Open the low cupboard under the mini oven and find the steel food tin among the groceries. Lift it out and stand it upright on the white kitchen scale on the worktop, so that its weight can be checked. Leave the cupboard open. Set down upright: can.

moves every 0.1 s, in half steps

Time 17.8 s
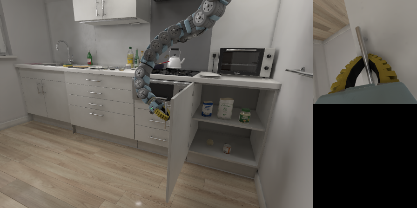C516 R523585474567550445564497576000e493500528

R496500498
hold
hold
R499500497500498500537
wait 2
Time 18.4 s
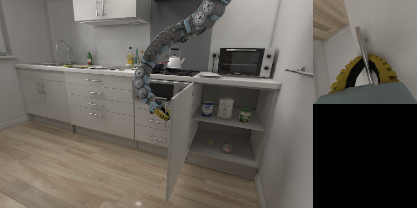C516 R523585474567550445564497577000e493500527

R496500498
hold
hold
hold
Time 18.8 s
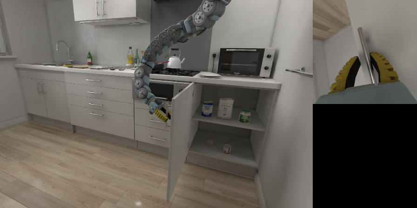C516 R523585474567550446564497577039e493500527

hold
hold
hold
R489500508499498502500
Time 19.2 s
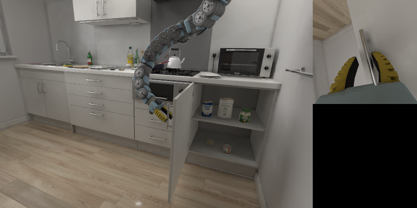C516 R522585474568550446564498577041e492500527

R469500519499494502500e507508508
R452502529498494504500e505514512
R442504530499494506500e495514504
R439504517498490512500e496508491
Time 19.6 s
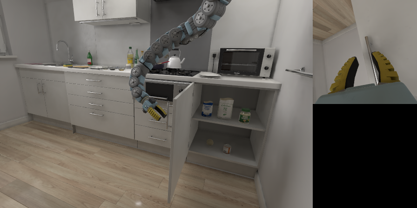C516 R511586480568553449560501580041e492502528

R445508493497488521500e496498477
R459512466495486527500e491490466
R465514447493486530500
R480518432493484530500
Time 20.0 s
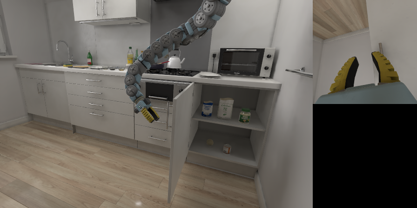C516 R502588472561564453549516586041e491501522

R495522417493480530500
R516524408492478527500
R535528407492476523500
R552530417492474519500
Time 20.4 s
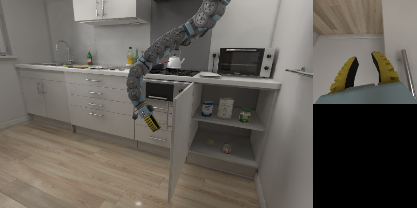C516 R507594453557572460529528591041e493501506

R562530420492474514500
R573530433492474510500
R583532440493474508500
R589530450494474506508
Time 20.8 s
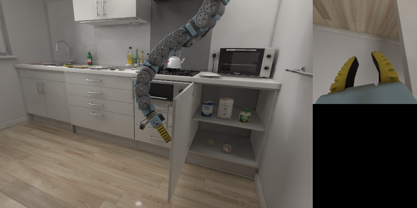C516 R523601438560573468508535593041e499506491

R594526458495474504500
R593526467497474505514
R597522473497474505500
R601518478495476504508
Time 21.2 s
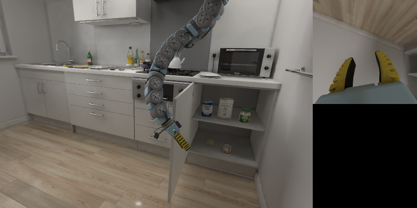C516 R544606431563575478488537592062e507510479

R603514486497476505500
R606510494496476507509
R603508499493478508500
R602508513494482506508e539498475
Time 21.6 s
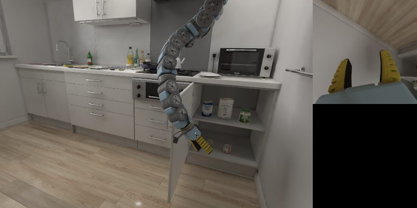C516 R568609431562577486470540587079e516511469

R602504522493484508500e540502481
R598502533491486509508
R595500543488488505500
R588500555486490504500
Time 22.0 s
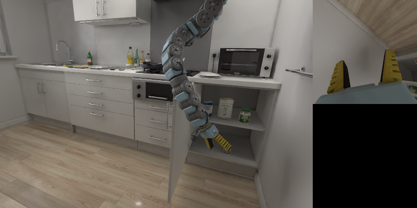C516 R589610438560579486460545580092e524511467

R584498564486494504500
R580496567489496503500
R575496571491494504500
R572494576493494505500
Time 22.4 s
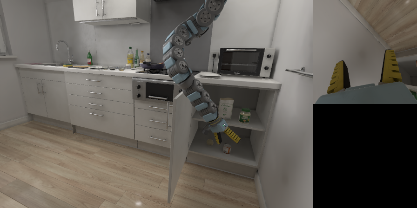C516 R607609454558579482455550574092e531514469

R568490580494494506500
R564490583496494507500
R559490587501492507500
R556490590504490509500
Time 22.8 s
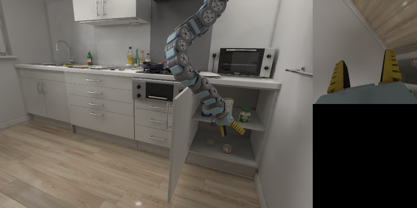C516 R620606473555582483449549571092e539519470

R553490591508488511500
R549490593512486511500
R547488597517486511500
R543488596518484512500
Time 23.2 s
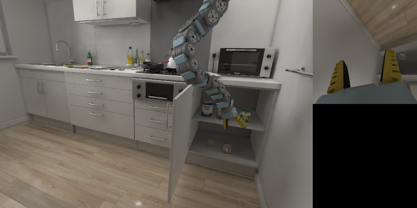C516 R631604493549587496439538569092e553522469

R538490596521480512500
R533488598527480508500
R530488592530480507500
R523486583532478504500
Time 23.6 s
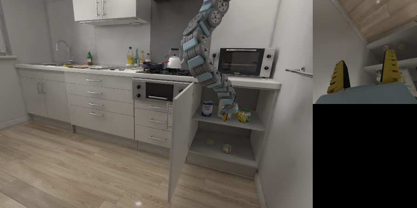C516 R638601514542588520426521564092e570522465

R518486576534480500500
R508486564534482500500
R508484557533482498500
R506484547531484497500
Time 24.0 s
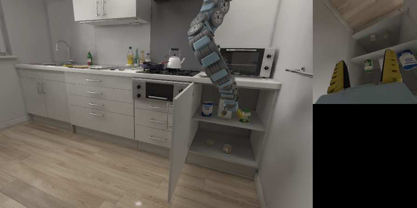C516 R639598529538580546418507556092e583520459

R505484541528486495500
R504484534525490496500
R502488526521492495500
R501492519515494497500
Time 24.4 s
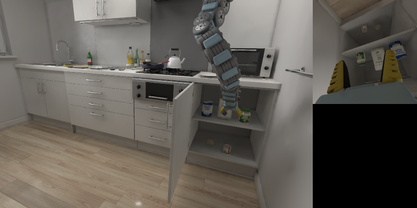C516 R640595536536570561414500551092e591519455

R500496509508496498500
hold
hold
hold
R500502500
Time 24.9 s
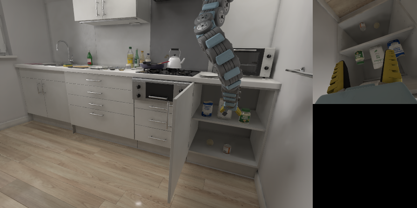C516 R640595537536569563413500550092e593519454

R500508500e500510500
R500520500e500520500
R500530500e500530500
R500538500e500538500
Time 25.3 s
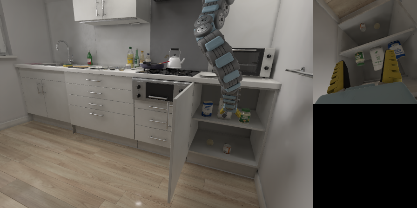C516 R640599537536569563413500550092e593523454

R500546500e500546500
R500554500e499552502
R500552500e499550502
R501546498e500544500
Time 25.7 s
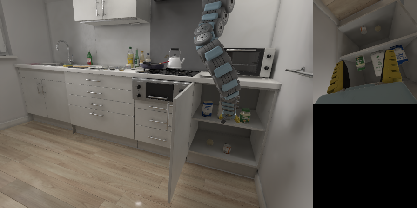C516 R640610537536568563413500550092e593534455

R501542498e500540500
R500538500e500538500
R500538500e500538500
R500538500e500538500
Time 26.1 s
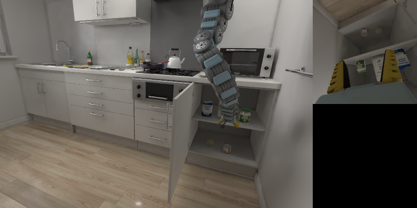C516 R640619537536569563413500550092e593543455

R500538500e500538500
R498540499e500538500
R498536499e500534500
R500530500e500530500
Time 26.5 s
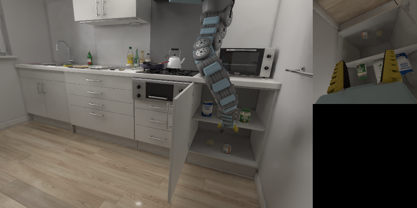C516 R640628537536569563413500550092e593551455

R500528500e500530500
R500534500e500534500
R500534500e500536500
R500538500e500538500
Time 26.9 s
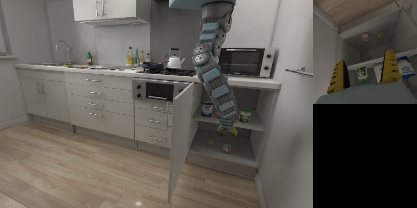C516 R640635537536569563413500550092e593558455

R500536500e500536500
R501534498e500534500
R500532500e500532500
R500532500e500532500
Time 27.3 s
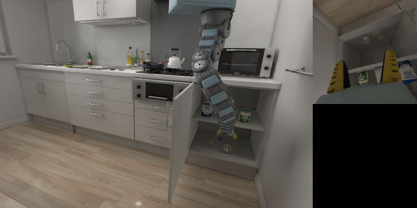C516 R640642537536569563413500550092e593566455

R500532500e500532500
R500530500e501532498
R500524500e499526497
R500514500e496516498
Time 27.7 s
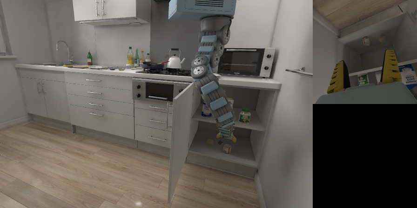C516 R640649537536569563413500550092e593573454

R500504500e501504498
hold
hold
hold
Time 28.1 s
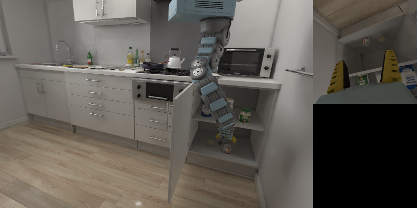C516 R640649537536569563413500550092e593573454

hold
R500504500
R500514500e500514500
R500526500e500526500
R500534500e500534500
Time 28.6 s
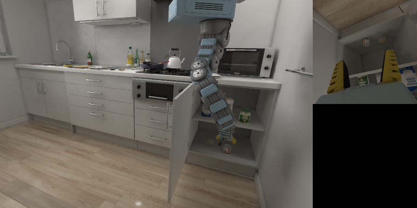C516 R640652537536569563413500550092e593576454

R500542500e499542502
R500550500e499548502
R500548500e500546500
R501546498e500544500
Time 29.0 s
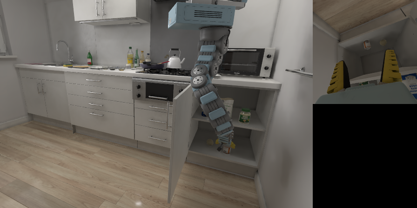C516 R640662537536568563413500550092e593586455

R501540498e500540500
R500538500e500538500
R498540499e500540500
R500540500e500540500
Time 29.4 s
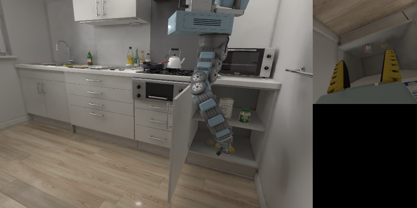C516 R640671537536569563413500550092e593595455

R500542500e500540500
R500540500e500540500
R500538500e500538500
R500538500e500538500
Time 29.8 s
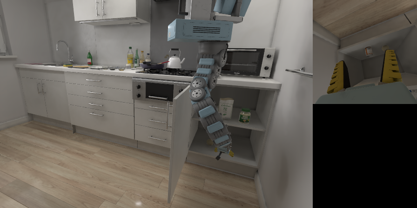C516 R640680537536569563413500550092e593604455

R500538500e500538500
R500538500e500538500
R500536500e500536500
R500536500e500536500
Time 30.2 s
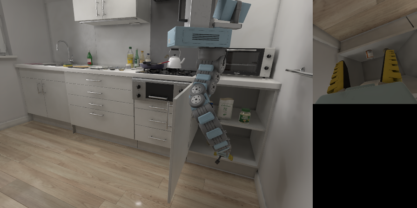C516 R640688537536569563413500550092e593612455

R500536500e500536500
R500538500e500536500
R500534500e501534498
R500538500e501538498
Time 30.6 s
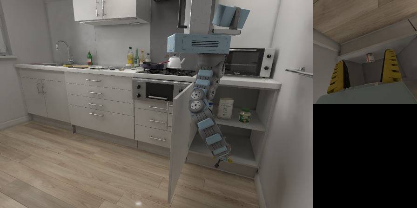C516 R640696537536569563413500550092e593620455

R498538499e498538499
R500530500e498532499
R501520498e501522498
R500510500
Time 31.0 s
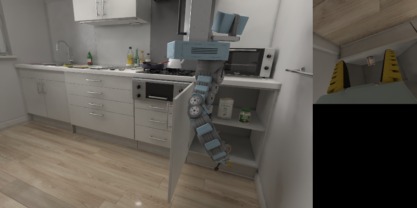C516 R640703536536569563413500550092e593627454

hold
hold
hold
hold
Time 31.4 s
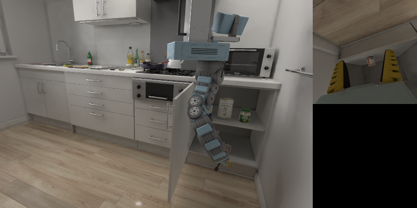C516 R640703537536569563413500550092e593627454

R515506527502498501500
R530510553506496501500
R546506575507496499500
R548504583504496500500
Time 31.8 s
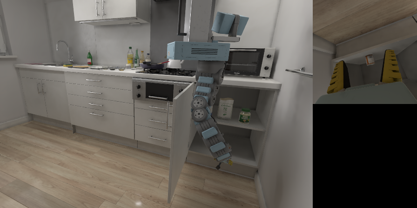C516 R647705549534566567412497547092e601632460

R547500589504498500500
R549494590
R547490589501502498500
R544488590499504497500
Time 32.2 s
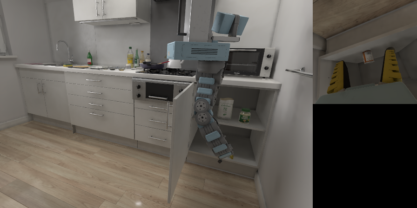C516 R657704569534564568412497547092e610638476

R545482593
R546480591498504499500
R544484586498506499500
R540486581498506499500
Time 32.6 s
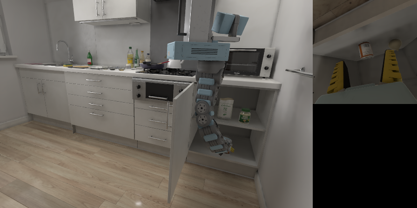C516 R667700589537564567413498550092e614642496

R534490571498506499500
R534490562498506499500
R529496552496504498500
R523498545
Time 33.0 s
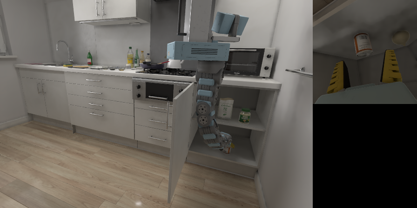C516 R674699602540565565415499553092e617644512

R512500525498502499500
hold
hold
hold
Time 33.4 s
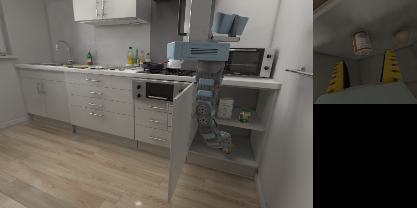C516 R675699604541565564415500553092e617644516

hold
hold
R502500501
hold
